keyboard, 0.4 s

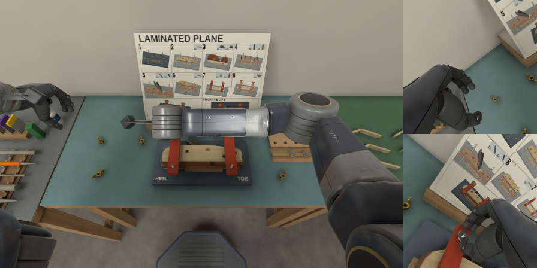R -85 543 358, 0 100 0, 0 0 100, 24, tips 15 26 125, 24 64 126, 6 66 126, -10 42 59, -21 40 53. L -375 425 328, 0 100 0, -1 0 -100, 43, tips 15 -18 125, 24 -75 126, 6 -76 125, -10 -40 66, -21 -39 59. Base. Head 0 57. Camera 667, 0 84 54, 100 0 0

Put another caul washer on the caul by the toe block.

R> d64 r13 s5 z7 thumb -1 0 0 index -1 3 0 middle 0 2 0 ring 0 -2 5 little 0 -1 3
